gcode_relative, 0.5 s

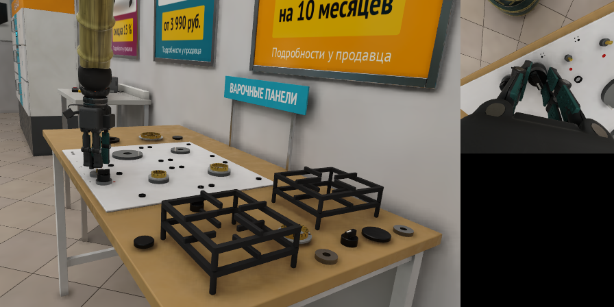R 590 -79 56, 0 0 -100, 70 71 0, 30. Base. Camera 298 -1084 344, 59 77 -24, 81 -59 7

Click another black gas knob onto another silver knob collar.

G91 G1 X0.0 Y-1.8 Z-11.1 A0.0 B0.0 C0.0 S21.2
